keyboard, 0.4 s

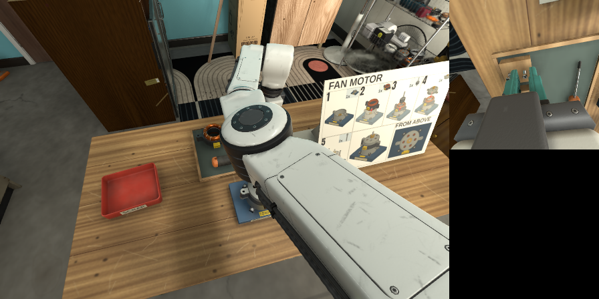R 140 516 482, 0 100 0, 24 0 -97, 20. Base. Head -12 56. Camera 576, 0 83 56, 100 0 0

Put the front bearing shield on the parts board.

> a7 r48 s49 z24
